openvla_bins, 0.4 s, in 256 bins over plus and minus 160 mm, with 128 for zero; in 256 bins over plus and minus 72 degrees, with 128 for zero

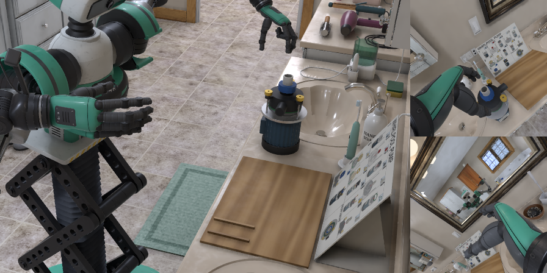R -145 -76 1077, 74 -29 61, 67 34 -65, 96, tips 15 -12 123, 21 106 124, 4 106 125, -13 107 122, -28 104 102. L 229 -289 1908, -3 97 25, -85 -16 51, 80, tips 15 1 125, 24 -94 126, 6 -94 126, -10 -40 66, -21 -39 59. Base. Camera 1077, 4 -86 -51

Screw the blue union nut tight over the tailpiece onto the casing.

128 128 128 128 128 128 255 128 128 128 128 128 128 128 128 128 128 128 128 128 128 128 115 119 131 119 103 117 213 128 128 128 128 128 128 128 128 128 128 128 128 128 128 128 128 128 128
